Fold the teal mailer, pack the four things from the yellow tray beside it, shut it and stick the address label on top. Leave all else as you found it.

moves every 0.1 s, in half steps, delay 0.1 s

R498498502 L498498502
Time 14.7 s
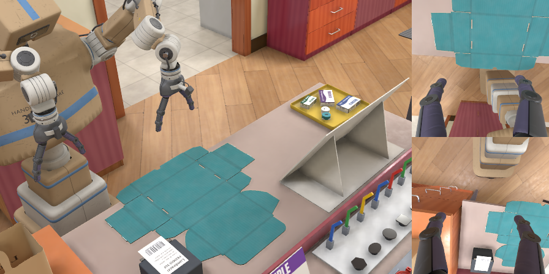C536 R389706506500600500567500574126t500426646i500574647e333629503 L466711565500600500433500426126t500575646i500426647e444637617

R498492502e507504495 L498492502
R498480502e511500486 L498480502e497486493
R498464502e516490481 L498462502e497470495
R498450502e517480485 L496450501e495458495
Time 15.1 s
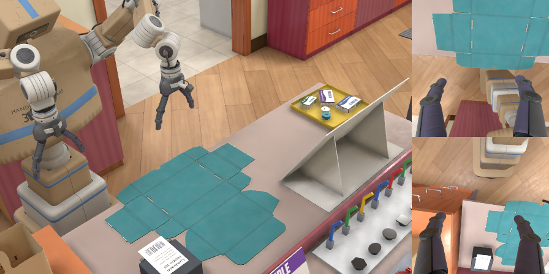C536 R389703507500600500567500574126t500426646i500574647e333629502 L466708565500600500433500426126t500575646i500426647e443635616

R498440502e514470493 L496438501e490452492
R496442501e510462502 L497440503e490454492
R498448502e505458505 L499446504e493456492
R498454502e505458505 L498456502e495460493
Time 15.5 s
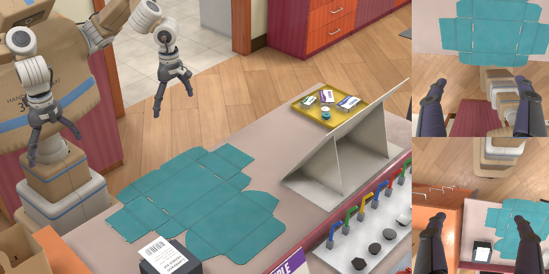C536 R389692506500600500567500574126t500426646i500574647e335623500 L466697565500600500433500426126t500575646i500426647e442625616

R500454502e505458505 L498456502e496460491
R498460502e503460503 L498460502e497462493
R498466502e505464497 L498466502e503464497
Re505480495 Le505480495
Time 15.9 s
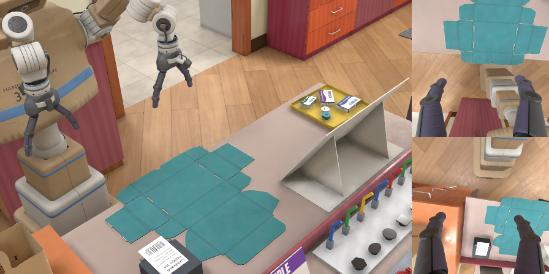C536 R389683506500600500567500574126t500426646i500574647e335612500 L466688565500600500433500426126t500575646i500426647e441614616

hold
hold
hold
hold
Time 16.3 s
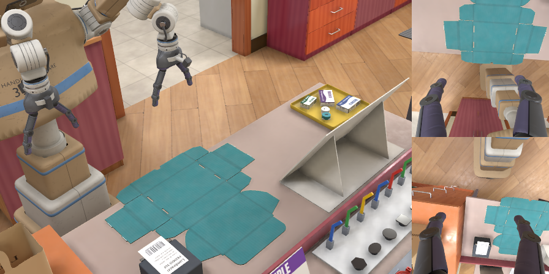C536 R389683506500600500567500574126t500426646i500574647e336611500 L466688565500600500433500426126t500575646i500426647e442613616

hold
B501506498
B502519495
B504534491
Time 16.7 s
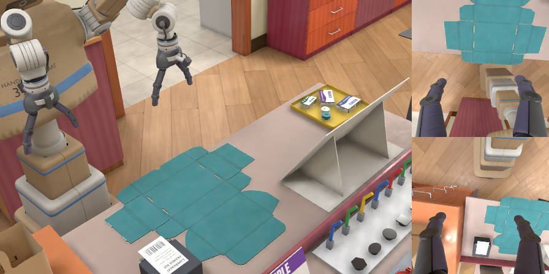C536 R389683507500600500567500574126t500426646i500574647e336611500 L466687565500600500433500426126t500575646i500426647e442613616

B505546487
B507555484
B507562482
B508565482
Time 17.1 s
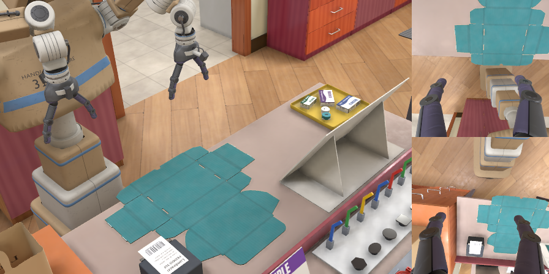C536 R401683519500600500570500572126t500426646i500574647e346611512 L480687574500600500430500428126t500575646i500426647e456613625

B507562483
B507558484
B506548487
B504537490
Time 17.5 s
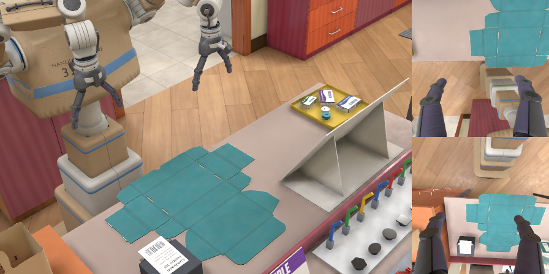C536 R418682534499600500573500568126t500426646i500574647e363611532 L500688585500600500427500432126t500575646i500426647e480613637

B502522494
hold
hold
hold
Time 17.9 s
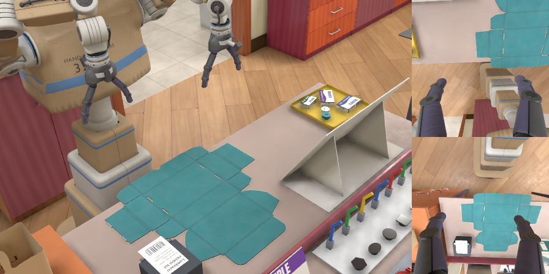C536 R421682536500600500574500567126t500426646i500574647e366611535 L503687586500600500426500433126t500575646i500426647e485613639

hold
hold
R509520475497500497500t500509500i500491500e501504496 L505510495496472499500t500491500i500510500
R518544446491500492500t500512500i500488500e503512488 L509520486492446500500t500488500i500512500e515518495
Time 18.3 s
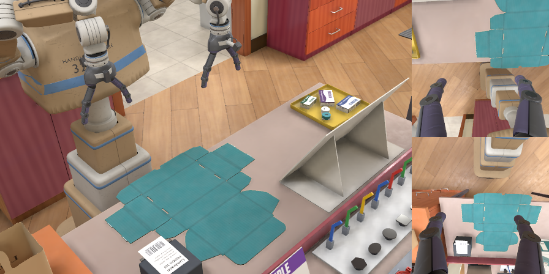C536 R421683536500600500574500567126t500426646i500573647e367611535 L503688586500600500427500432126t500574646i500426647e485613640

R523558431490500490500t500511500i500489500e505524478 L512528480490432500500t500489500i500511500
R524558436490500490500t500508499i500490499 L514528483490432500500t500492500i500511500
R522560437490500490500t500506500i500489500 L514530483490430500500t500494500i500511500
R522562437488500489500t500505500i500489500 L514530483490430500500t500495500i500511500
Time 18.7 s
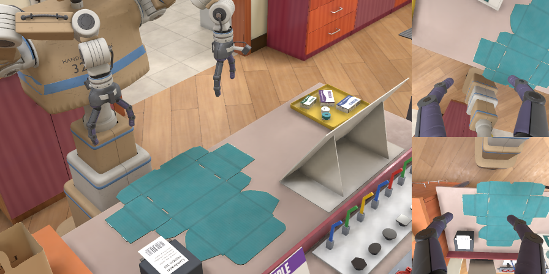C536 R426695522506600494574500567100t500441646i500558647e368615532 L506694582501600494466495406100t500560647i500442647e489617640

R521560441488498489500t500506500i500488500 L512530482490432500500t500494500i500511500
R521564441488498487500t500507500i500489500 L512532482490430500500t500493500i500511500
R520566445485500484500t500508500i500489500 L512536482490430500500t500492500i500511500
R520568445481500482500t500508500i500488500 L512536482490430500500t500492500i500511500
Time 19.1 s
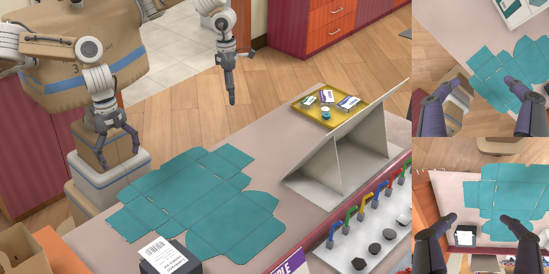C536 R432710508514598485574500568076t500450646i500543647e369626525 L510702577506599488520487403076t500550646i500457647e495626639

R519568449479500481500t500508500i500488500 L514536483490432500500t500492500i500512500e503524484
R517570448478500479500t500508500i500488500 L514536483489432502500t500492500i500512500e501524484
R517570450478500479500t500508500i500488500 L512538482485434503500t500492500i500512500
R517572450478500479500t500511500i500494500e492570470 L512540482478434506500t500489500i500506500
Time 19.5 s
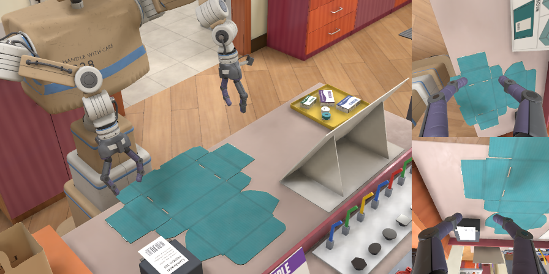C536 R436722498525593473574500568055t500458646i500530647e369633520 L513709573511598486558482421055t500542646i500469647e496629637

R518574453478500479500t500512500i500495500e494578472 L514542484474436507500t500488500i500506500
R518576455478500479500t500512500e493584476 L513544486472438508500t500488500
R516580454478498479500t500503499i500493498e492592478 L513546486467438509500t500496499i500508498
R513572458479500481500t500512496i500479493e493586486 L514546484467438511500t500487496i500521493
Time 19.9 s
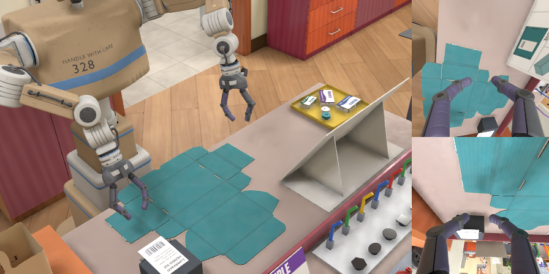C536 R441740487538583459573500568033t500473646i500523647e367652514 L516719569515595472590475464033t500527646i500478647e503640641

R506546473486500487500t500505499i500494498 L514548484467438511500t500494498i500507498
R502516492t500513497i500486495 L512550484467438509500t500487496i500512495
Rt500498502i500512504 L511550486467440509500t500503502i500488503
Rt500496502 L512552484469440510500
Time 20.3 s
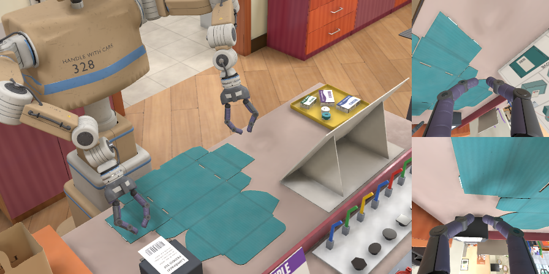C536 R442746483543578454573500568010t500483644i500510642e366658513 L519728565523589461597478505009t500517643i500490642e507649644

R498498502 L514556483467438509500i500488504
Ri500505501 L512558482467438509500
L512556484467440509500
L510552484470444508500
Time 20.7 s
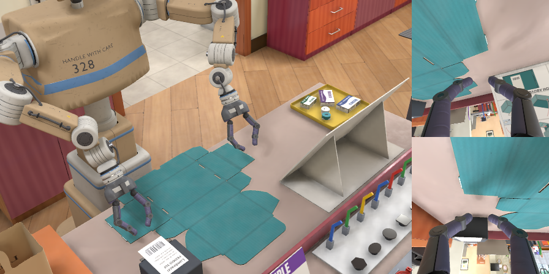C536 R442746483543578454573500568029t500477646i500523647e366659513 L523740561535582454586491550028t500523646i500478646e508661644

L504534491481462504500
hold
L498498502498498500500
hold
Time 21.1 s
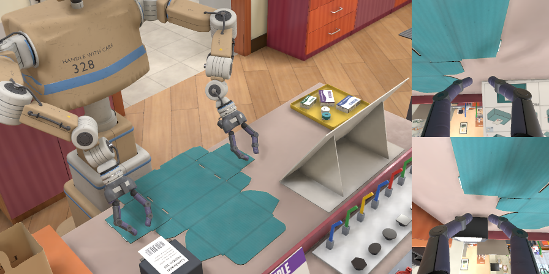C536 R442746483543578454573500568029t500477646i500523647e366659513 L524746559543578454573500568029t500523646i500478647e506670642

hold
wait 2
L500494502
R499494504
L497494503
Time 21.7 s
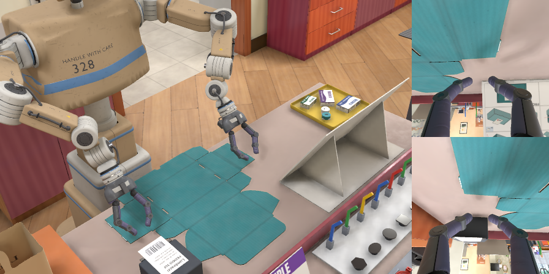C536 R442746483543578454573500568029t500477646i500523647e366658513 L524746559543578454573500568029t500523646i500478647e506670642

hold
hold
hold
R498518498 L498518498
R497538495 L499538496
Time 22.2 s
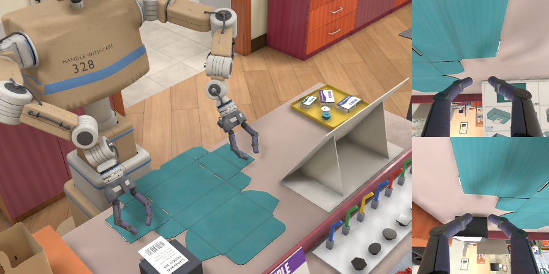C536 R442746483543578454573500568029t500477646i500523647e366658513 L524746559543578454573500568029t500523646i500478647e506670642

R497544497e505546503 L498544498
R498532500e502540502 L498532500
R498518502 L498516502
R497504503498500500500
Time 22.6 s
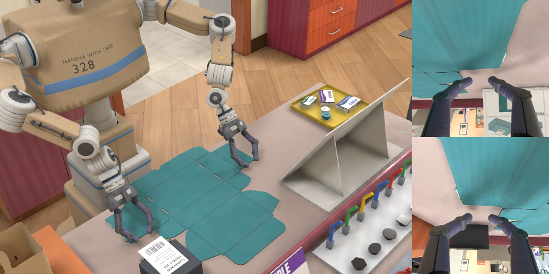C536 R442754482543578454573500568029t500477646i500523647e366665513 L524754558543578454573500568029t500523646i500478647e505674640

hold
R500496502
hold
hold
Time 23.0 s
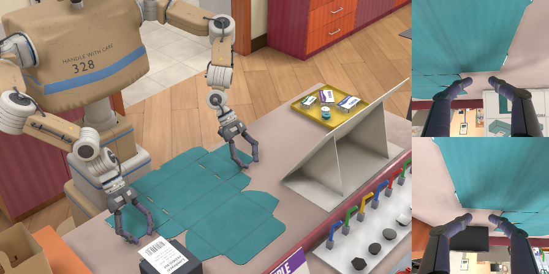C536 R442755482543578454573500568029t500477646i500523647e366666513 L524755558543578454573500568029t500523646i500478647e505675640

L500498502
R498502502 L500502502
R498506502 L499506504
R497508503 L497508503
R499508504 L500508502
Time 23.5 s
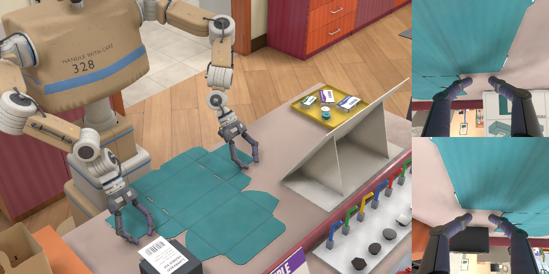C536 R442756482543578454573500568029t500477646i500523647e366667513 L524756558543578454573500568029t500523646i500478647e504675640

R498496502 L500496502
R498496502 Li500499500
Ri500501500
hold
